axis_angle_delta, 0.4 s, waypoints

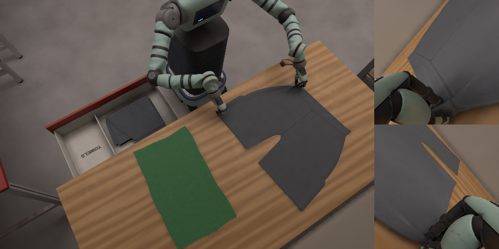R 617 -229 186, 6 0 -100, 100 0 6, 0, tips 14 23 104, 17 35 103, 4 37 104. L 706 211 188, 6 0 -100, -100 1 -6, 0, tips 12 -31 105, 18 -44 106, 3 -44 105. Base. Camera 1059 -660 1424, -35 18 -92, 52 85 -3

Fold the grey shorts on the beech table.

right position: 0.1 -0.1 0.8; rotation: 0.21 0.88 -0.43 0.3; gripper: 0.0; thumb: 0.4 3.6 -1.7; index: -0.3 -1.9 -1.3; middle: 0.1 -1.1 -0.7
left position: 0.1 0.0 0.5; rotation: 0.37 0.92 0.10 0.3; thumb: 0.5 -3.8 -2.2; index: -0.3 2.5 -1.4; middle: 0.1 1.3 -0.7
